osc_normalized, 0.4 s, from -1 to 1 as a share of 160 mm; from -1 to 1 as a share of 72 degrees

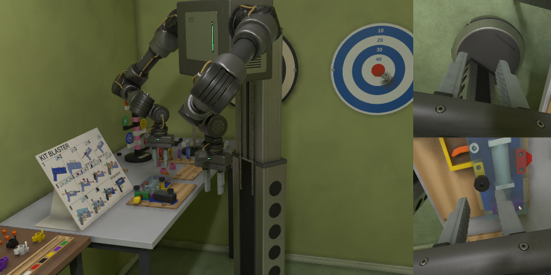R 194 -246 127, 0 0 -100, 68 -73 0, 33. L 249 250 181, 0 0 -100, 42 -91 0, 37. Base. Camera 992 1447 716, -50 -83 -25, -85 52 -3

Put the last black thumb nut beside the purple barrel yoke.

[0.000, 0.000, 0.000, 0.000, 0.000, 0.000, 0.40, 0.000, 0.000, 0.000, 0.000, 0.000, 0.000, 0.32, 0.000, 0.000, 0.039]
